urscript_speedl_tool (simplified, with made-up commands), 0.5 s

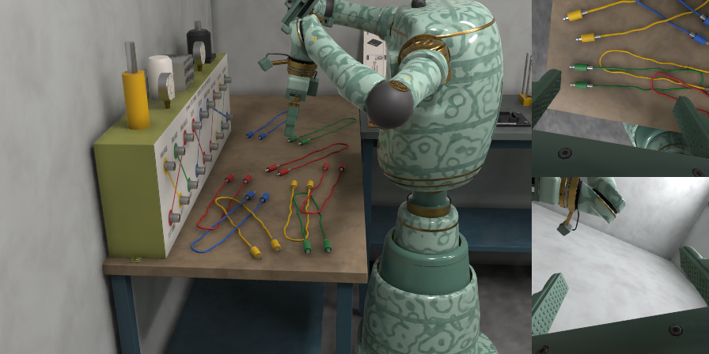R 81 254 1698, -5 -12 -99, 64 -77 6, 110. L 45 474 1450, -18 98 2, 12 0 99, 110. Base. Camera 1586, -1 39 92, 100 3 0

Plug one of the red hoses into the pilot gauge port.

right: speedl(in_tool([-0.047, -0.268, -0.136, 0.62, -1.09, 2.07]), a=5)
right: rq_move(0)
left: speedl(in_tool([0.000, 0.000, 0.000, 0.00, 0.00, 0.00]), a=5)
left: rq_move(0)
set_base([0.000, 0.000, 0.000])
